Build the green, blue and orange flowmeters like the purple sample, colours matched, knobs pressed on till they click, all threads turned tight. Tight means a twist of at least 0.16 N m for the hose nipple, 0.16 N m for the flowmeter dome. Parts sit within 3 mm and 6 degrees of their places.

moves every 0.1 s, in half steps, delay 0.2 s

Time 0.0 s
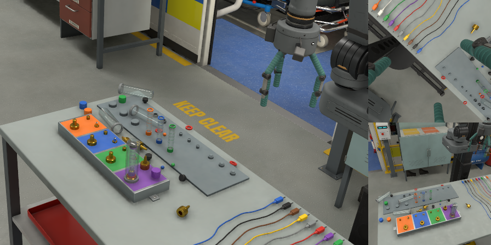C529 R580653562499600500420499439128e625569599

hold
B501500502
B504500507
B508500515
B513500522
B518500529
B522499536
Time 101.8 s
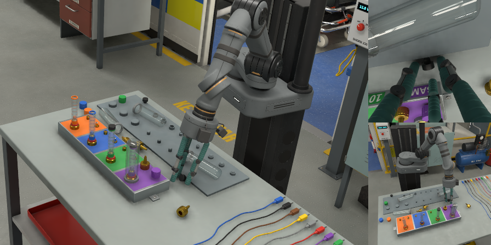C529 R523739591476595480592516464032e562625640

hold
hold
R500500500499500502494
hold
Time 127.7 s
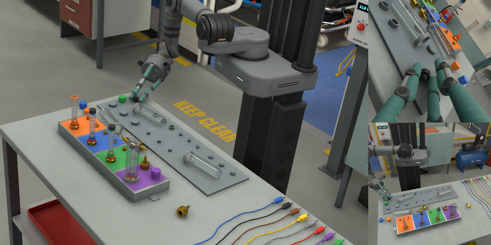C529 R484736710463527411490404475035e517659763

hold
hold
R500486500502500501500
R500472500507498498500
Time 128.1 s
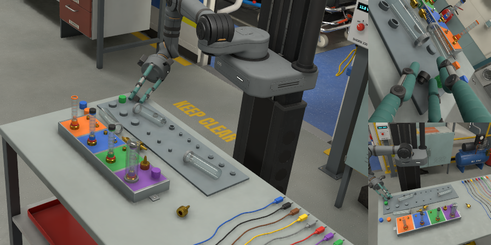C529 R484736710463527411489404475037e517659763

R500476500522496493500
R500490500539494487500
R502496501551492483500
R504498501555492480508
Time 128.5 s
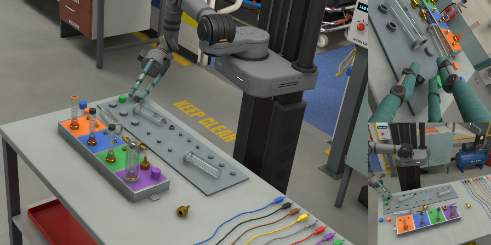C529 R483732711466539415487408463036e517644755

R504498501555490478500
R501498503555490478500
R501498503555490478500
R501496503553488479500
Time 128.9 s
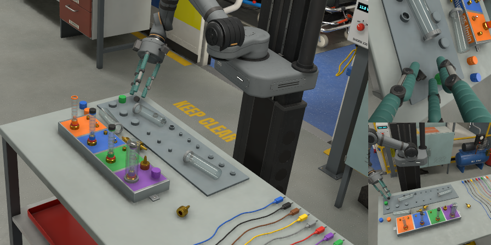C529 R484731711479575437479434428036e517622732

R496490499539486487500
R493488495526486495500
R496492499
hold
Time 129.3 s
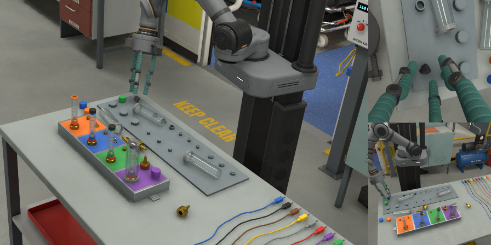C529 R483729711493594465480465409044e517612715

hold
R500502500500498500500
R500504500500502500500
R501514498500518500500e509512499
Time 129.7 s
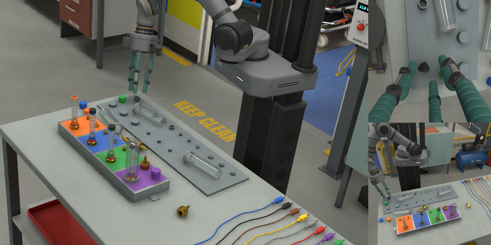C529 R483729711494595468482467407045e517612714

R500524496500530500500
R499532491500524500500
R497534490500512500500
R497524492
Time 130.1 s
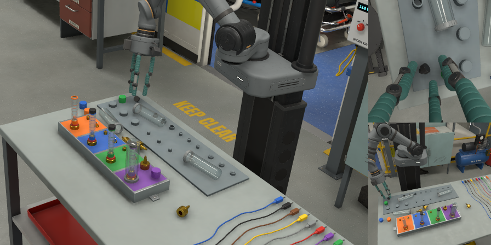C529 R483732710490595469469467411045e517615714

R499510497499502502475
hold
hold
hold
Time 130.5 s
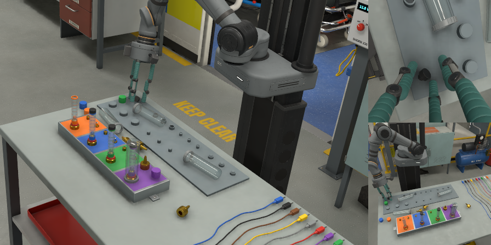C529 R482737709488594469466467412043e517617714

hold
hold
hold
hold
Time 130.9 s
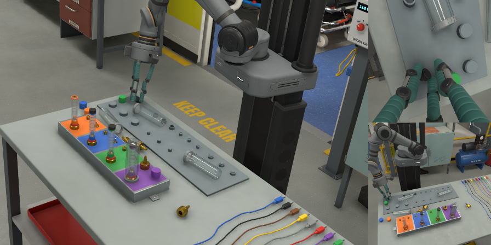C529 R482737709488594469466467412025e517617714

R500500500500500500506
hold
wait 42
R498482499
R496464494
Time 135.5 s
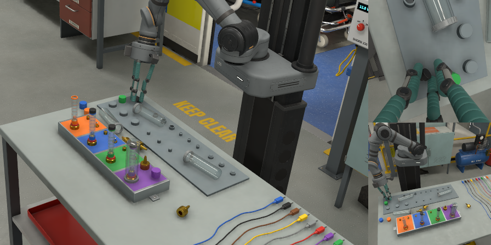C529 R483737709488594469466467412024e517617714

R486458480
R475462465
R458462446501500498500
R448462433
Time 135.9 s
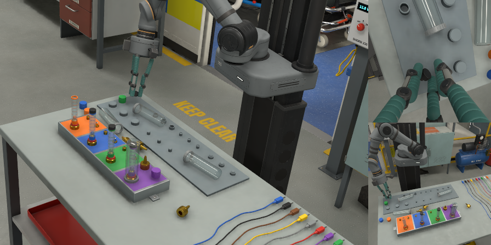C529 R480728704488594469466467412024e519612709

R445460426497500501500
R445460424490502505500
R444458423472502511500
R442458420456502520500
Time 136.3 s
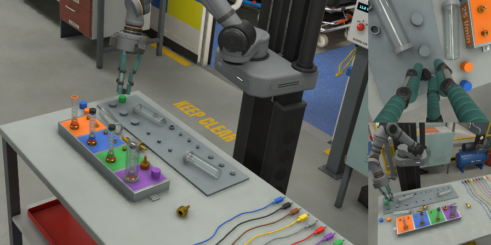C529 R468720688488594467466465413024e516609699

R441454420446502524500
R440452422441502525500
R438452421441502527500
R439452424441502527500
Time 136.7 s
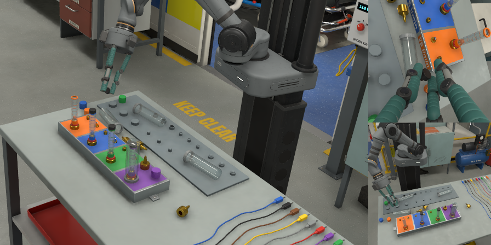C529 R456710670476573436473432432024e512614702

R441450424441504527500
R441452429443504526500
R451462439454504521500
R460474453466504517500
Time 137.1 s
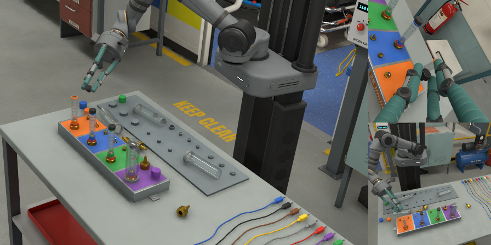C529 R444699652466535413487406467024e503627704

R475496471481502510500
R488514487492502505500
R494514498
hold
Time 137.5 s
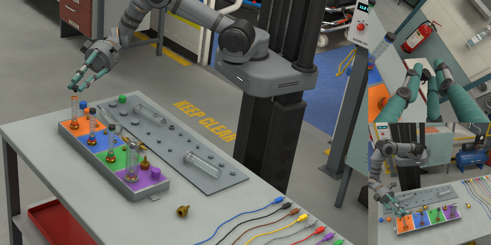C529 R438697645463517409494401484024e498637702

hold
hold
hold
R500510500
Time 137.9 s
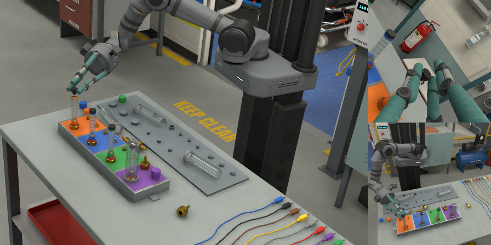C529 R438698645463517409494401484024e498638702

R501518503
R499522502
R500520500
R500512500
